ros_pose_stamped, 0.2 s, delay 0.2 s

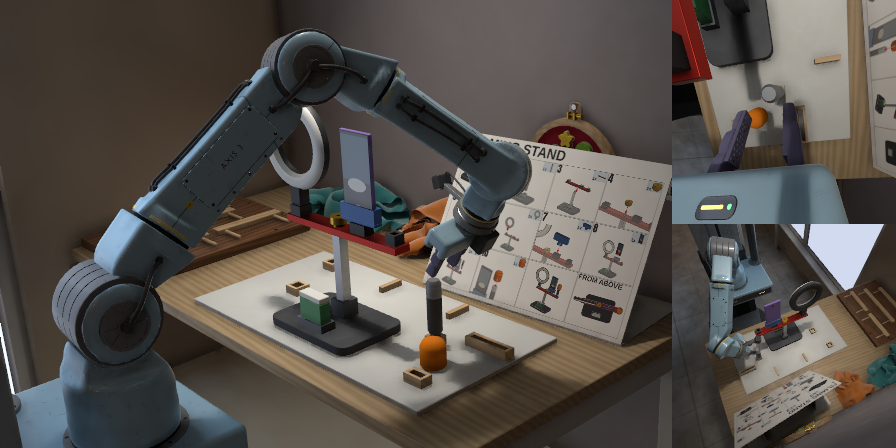R 609 -71 159, -1 53 -85, 100 6 3, 38. Base. Camera -407 -1090 738, 58 74 -33, 77 -63 -7
pose: {position: {x: 0.6092, y: -0.0714, z: 0.1593}, orientation: {x: -0.655, y: -0.704, z: -0.198, w: 0.190}}
gripper: {position: 0.0385}
base: {forward: 0.0000, left: 0.0000, turn_left: 0.000}

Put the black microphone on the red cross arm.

pose: {position: {x: 0.6067, y: -0.0686, z: 0.1526}, orientation: {x: -0.676, y: -0.679, z: -0.199, w: 0.205}}
base: {forward: -0.0001, left: 0.0000, turn_left: 0.000}
